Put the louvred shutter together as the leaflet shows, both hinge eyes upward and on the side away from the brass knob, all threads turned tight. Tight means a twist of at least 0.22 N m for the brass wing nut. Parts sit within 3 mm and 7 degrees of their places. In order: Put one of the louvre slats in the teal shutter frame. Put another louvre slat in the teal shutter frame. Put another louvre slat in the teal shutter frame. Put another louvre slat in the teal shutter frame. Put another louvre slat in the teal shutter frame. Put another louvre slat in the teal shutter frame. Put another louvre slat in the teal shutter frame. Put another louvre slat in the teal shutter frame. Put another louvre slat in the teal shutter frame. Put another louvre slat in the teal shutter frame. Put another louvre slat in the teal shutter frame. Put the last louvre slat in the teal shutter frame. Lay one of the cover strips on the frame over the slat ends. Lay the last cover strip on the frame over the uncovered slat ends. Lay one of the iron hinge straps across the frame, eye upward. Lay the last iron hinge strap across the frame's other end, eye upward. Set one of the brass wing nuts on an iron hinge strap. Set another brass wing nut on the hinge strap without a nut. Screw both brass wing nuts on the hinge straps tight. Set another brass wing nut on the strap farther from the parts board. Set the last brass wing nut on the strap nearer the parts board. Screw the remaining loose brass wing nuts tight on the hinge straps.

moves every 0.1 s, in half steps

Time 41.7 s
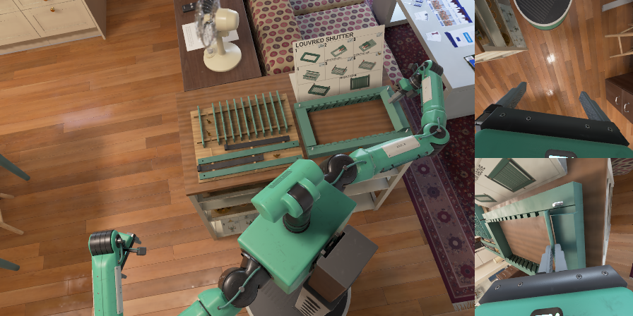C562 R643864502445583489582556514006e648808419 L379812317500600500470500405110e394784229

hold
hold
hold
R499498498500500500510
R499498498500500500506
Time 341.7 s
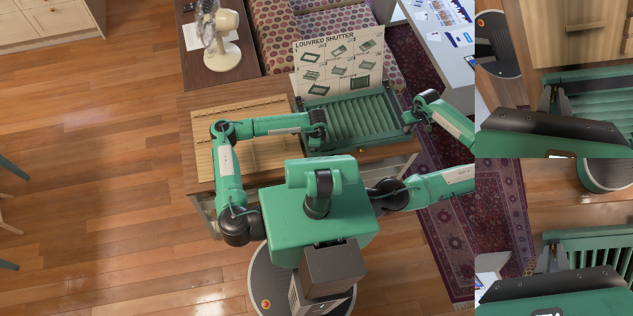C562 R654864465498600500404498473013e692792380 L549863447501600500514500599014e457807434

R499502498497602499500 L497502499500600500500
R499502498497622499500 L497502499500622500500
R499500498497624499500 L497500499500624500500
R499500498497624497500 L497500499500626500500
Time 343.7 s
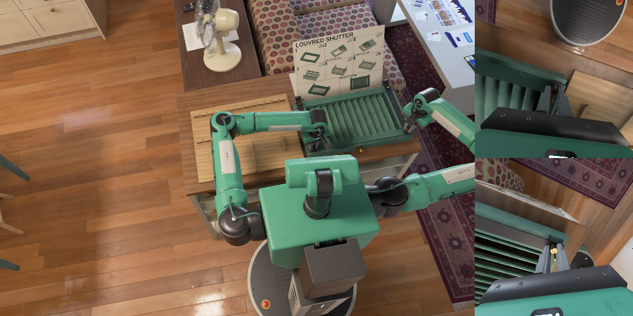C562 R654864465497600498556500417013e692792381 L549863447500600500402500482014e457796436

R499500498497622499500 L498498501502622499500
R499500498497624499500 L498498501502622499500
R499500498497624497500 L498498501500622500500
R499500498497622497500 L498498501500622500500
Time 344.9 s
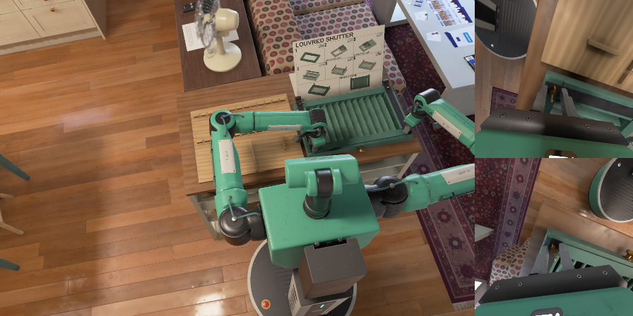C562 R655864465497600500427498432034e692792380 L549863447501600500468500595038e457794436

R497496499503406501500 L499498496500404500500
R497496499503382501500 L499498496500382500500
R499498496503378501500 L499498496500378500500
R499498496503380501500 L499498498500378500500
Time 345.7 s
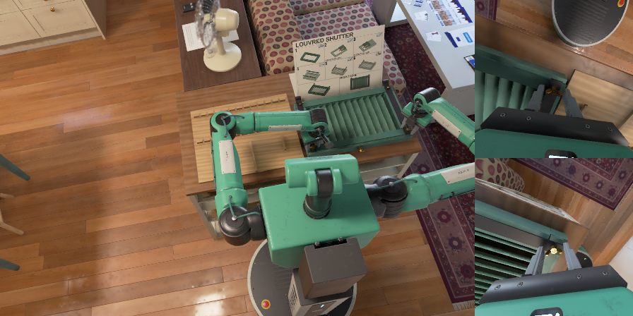C562 R654864465497600498575500434039e692792381 L549863447499600500409500458040e457796436

R499498496503378501500 L499498498500378500500
R499498498503378501500 L499498498500378500500
R499498498503378503500 L499498498500378500500
R499496498503378503500 L497498497500378500500
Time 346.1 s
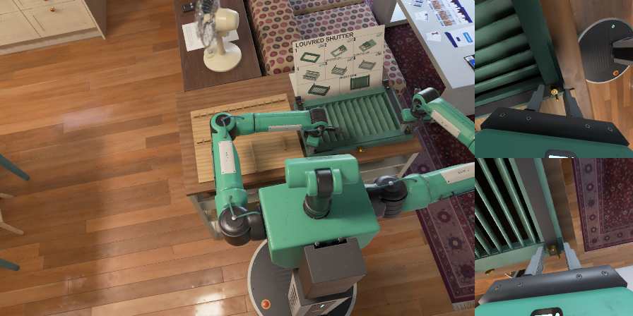C562 R655864465499600497598502518039e692792381 L549863447499600499477499403040e457798435

R499496498503380501500 L497498497502378499500
R497498499503378501500 L499500498502378499500
R497498499503378501500 L499500498500380500500
R499498498503378503500 L499498498500380500500
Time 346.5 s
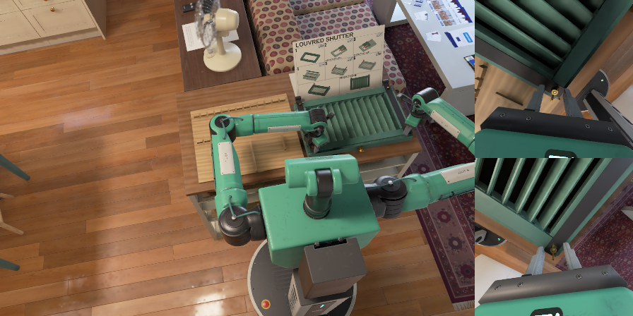C562 R655864465500600498557502582039e692792382 L549863447500600500552500415040e457801435

R499498498503378503500 L499498498500378500500e500502500
R499496498503378501500 L499498496500378500500
R499496498503380501500 L499498496500378500500
R497498499503378501500 L499498498500378500500
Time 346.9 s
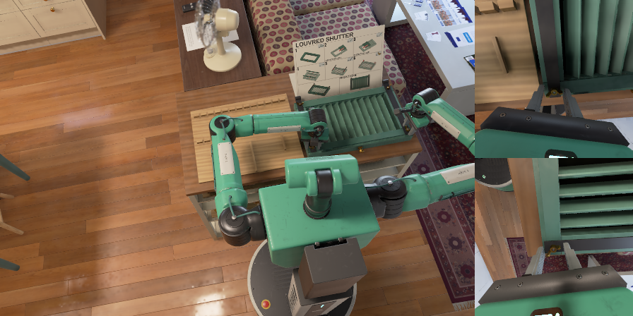C562 R655864465500600499461500592039e692792381 L549863447501600500600499499040e456802435

R497498497503378501500 L499498498500378500500
R499498496503378501500 L499498498500378500500
R499498498503378501500 L499498496500378500500
R497498499503378503500 L499498498500378500500
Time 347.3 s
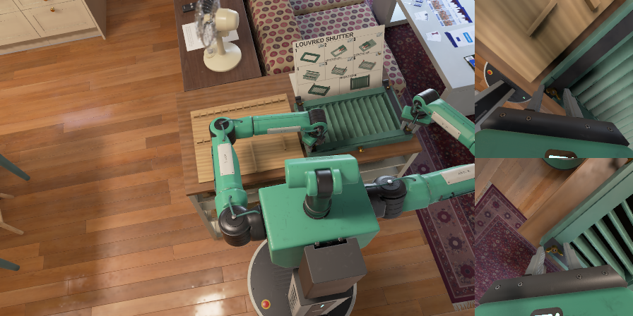C562 R655864465499600500404499527039e692792380 L549863447501600500563499577040e456805435

R497496499503388503495 L497500499498386501495
R499498498503428501500 L497502499498428501500
R499500498500472500465 L499502496500474500466
hold
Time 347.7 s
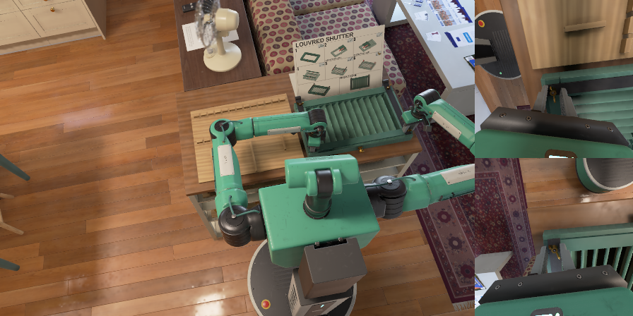C562 R655865465498600500404498473015e692792380 L549863447501600500514500599015e456807434

L499498498
R499498498 L499498498500500500500
R499498498501510497500 L499498498500508500500
R499498498499550498500 L499498498500550500500
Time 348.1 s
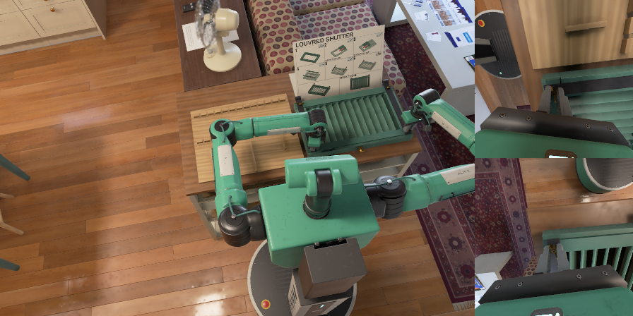C562 R654865465498600500403498475013e692792380 L549863447501600500516500599013e456807434

R499498498497594499500 L499498498500594500500
R499498498497618499500 L499498498500618500500
R499498498497622499500 L499498498502622499500
R499498498497622499500 L499498498501622497500
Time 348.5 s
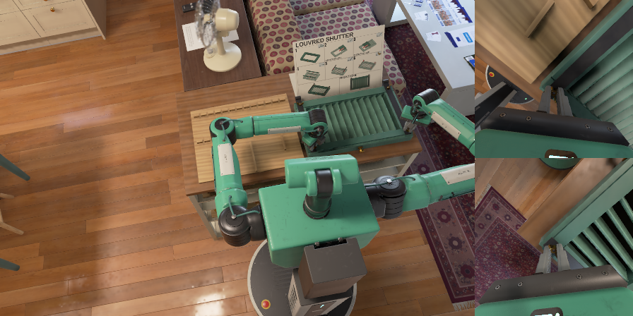C562 R655865465499600500414499550013e692792380 L549863447500600500581500559013e456804435

R499498498497622499500 L499498498500622500500
R499498498497622497500 L497498497500624500500
R499498498497620497500 L497498497500622500500
R499498498499622496500e500498506 L497498497500622500500
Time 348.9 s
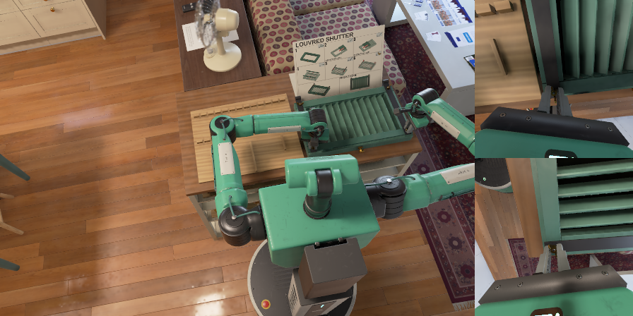C562 R655865465500600498485502599013e692793381 L549863447501600499596499473013e457801435

R499498498499624498500 L497498497500622500500
R499498498499624498500 L497498497500622500500
R499498498497622497500 L495498498500622500500
R499498498497622497500 L495498498500622500500
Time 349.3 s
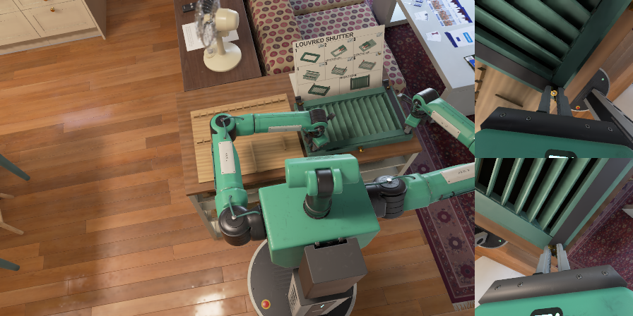C562 R655865465499600498568502573013e692792382 L549863447500600499540499408013e457799435

R499498498497622497500 L495496498500622500500
R499498498499624496500 L496496500502622499500
R499498498499624496500 L496496500502622499500
R499498498499622498500 L494496500503622501500
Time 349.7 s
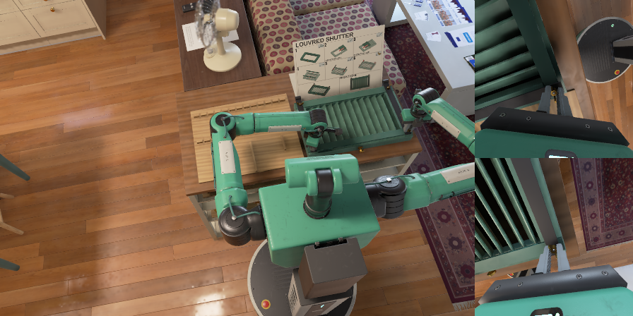C562 R654865465498600497600502492013e692792381 L549863447501600499453500412013e457797435

R500498500497622499500 L494496500503622501500
R500498500497622497500 L494496502501622502500
R500498500497622497500 L496496501501622502500
R500498500497620497500 L496496501502620499500
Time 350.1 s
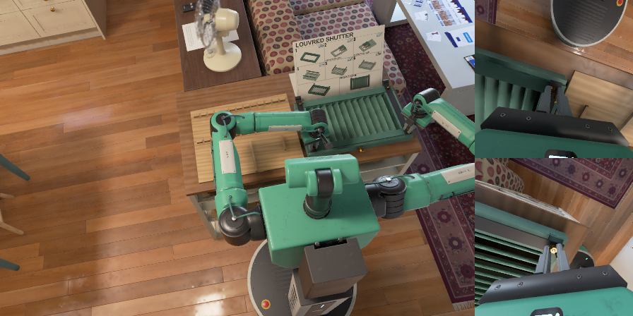C562 R654865465497600498557500418013e692792381 L549863447500600500402500481013e458796436

R500498500497624497500 L496496501502622499500
R500498500497622497500 L496496501502622499500
R500498500497622499500 L496496501502622499500
R499498498497622499500 L498496501502622499500
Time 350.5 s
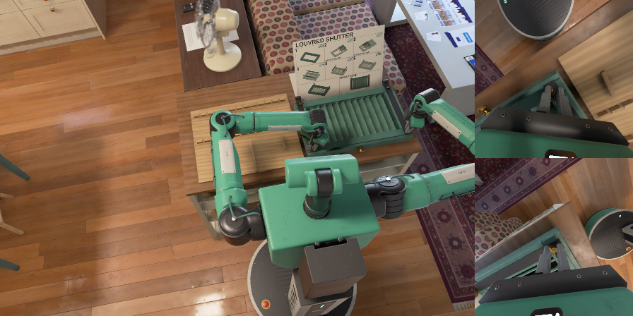C562 R654865465496600499471498404013e692792381 L549863447501600500424501565013e457794436

R499498498497614497500 L498496501502614499500
R499498498497572497500 L498496501502572499500
R499498498499528498500
L498496501502504499500
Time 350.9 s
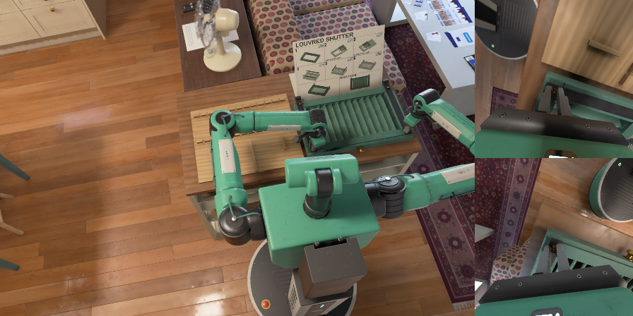C562 R654865465497600500425498434013e692792380 L549863447501600500469500595013e457794436

hold
R499498498500498500526 L498496501502500499526
hold
R499496498
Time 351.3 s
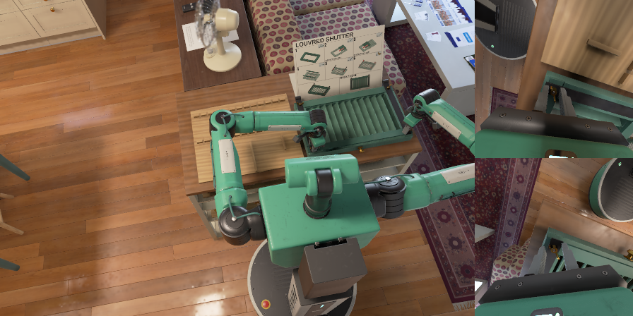C562 R654865465497600500425498433039e692792380 L549863447501600500470500595033e457794436

hold
R497496497500492500500 L499498496500492500500
R497498497503452501500 L499498498500450500500
R499498498503406501500 L499498498500404500500
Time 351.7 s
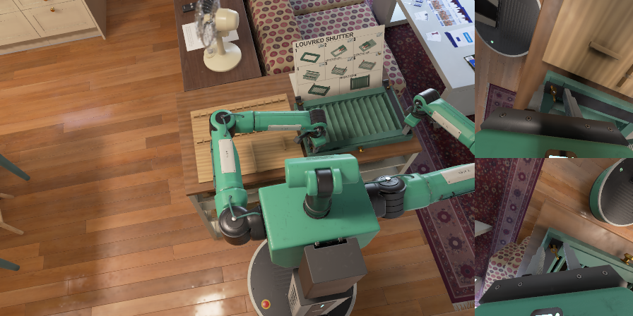C562 R654865465497600500436498423039e692792380 L549863447501600500456500590039e457794436

R499498498503382501500 L497498499500382500500
R497498497503378501500 L497498497500378500500
R499496496503378501500 L499498496500378500500
R499496498503378501500 L499498498500378500500
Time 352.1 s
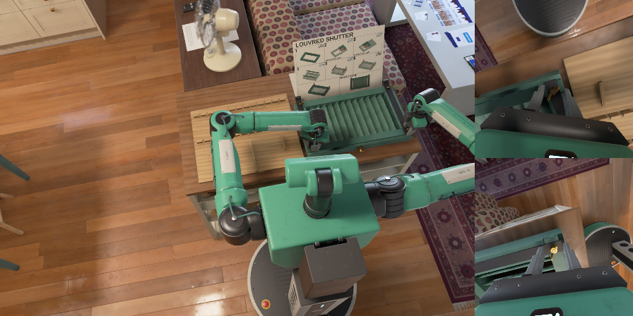C562 R654865465497600498518499402039e692792381 L549863447500600501403500523039e457795436

R499498498503378501500 L499498498500378500500
R499498498503378501500 L499498498499378498500
R499496498503378501500 L497498499500378500500
R499496496503378503500 L497498497500378500500
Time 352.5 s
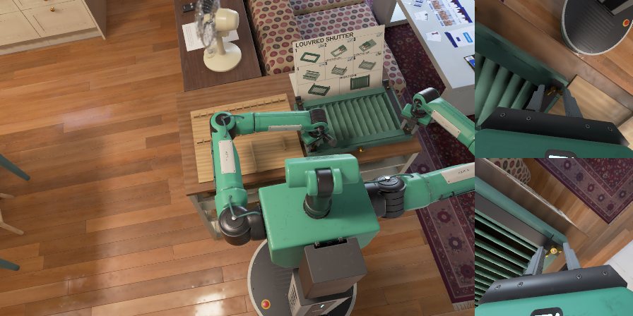C562 R654865465498600497588500453039e692793382 L549863447500600500421500438039e457797436

R499498496503378503500 L499498496500378500500
R499498498503378501500 L499498498500378500500
R499498498503380501500 L499498498500378500500
R499498498503380501500 L499498498500380500500
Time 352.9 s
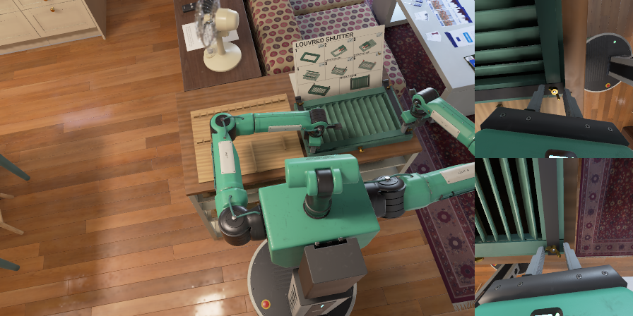C562 R655865465499600497592502539039e692793382 L549863447500600499499499400039e457799435

R499496498503378501500 L497498497500380500500
R497496499503378503500 L499500496500378500500
R497498499503378503500 L499500496500376500500
R499498498503378501500 L499498498500378500500e504502500
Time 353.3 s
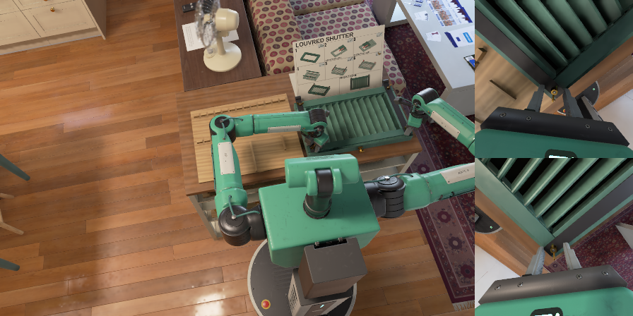C562 R654865465500600499527501596039e692793381 L549863447501600499578499437039e456801435

R499498498503378501500 L499496498501380502500
R499496498503378501500 L499498498501378502500
R499498498503378501500 L499498498500376500500
R497498499503378501500 L497498499500378500500
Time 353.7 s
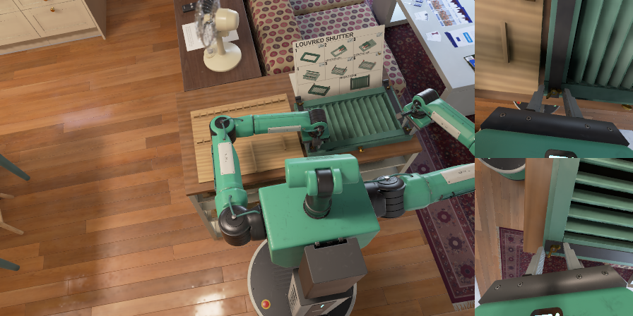C562 R655865465500600500442500581039e692792381 L549863447501600499598499521039e456802435

R497496497503378501500 L497498497500380500500
R499496496503378501500 L499500496500378500500
R499498498503378501500 L499498498500378500500
R497498499503388501495 L499498498500388500495
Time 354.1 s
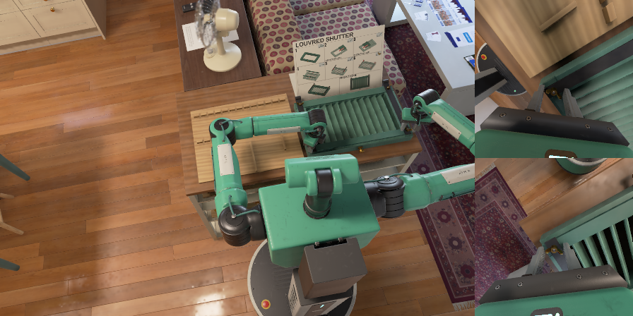C562 R655865465499600501401499516039e692792380 L549863447501600500554499584039e456805434

R497500499501428502500 L499500498500428500500
R499500498500472500462 L499502498500472500466
hold
hold
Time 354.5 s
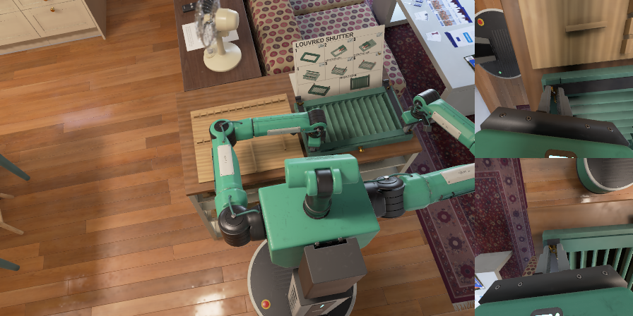C562 R654865465498600500404498473013e692792380 L549863447501600500514500599013e456807434

hold
R499498498500508500500 L499498498500508500500
R499498498499550498500 L499498498500550500500
R499498498497596499500 L499498498500596500500
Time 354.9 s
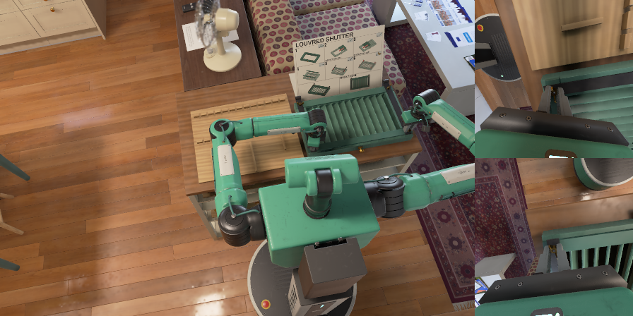C562 R654865465498600501402498479013e692792380 L549863447501600500520500598013e456806434

R499498498497618499500 L499498498500618500500
R499498498497622499500 L499498496500622500500
R499498498497622499500 L499498496500622500500
R499498498497622499500 L499498496500622500500
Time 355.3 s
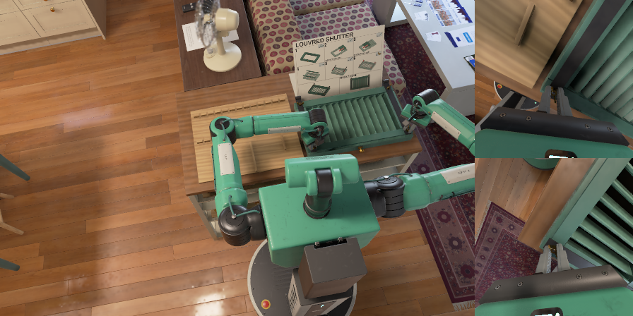C562 R655865465499600500420499560013e692792381 L549863447501600500587500550013e456803435

R499498498499622496500 L498498494500622500500
R499498498499622496500 L496498495500622500500
R499498498499622498500 L496498495500622500500
R499498498497622499500 L496498495500622500500
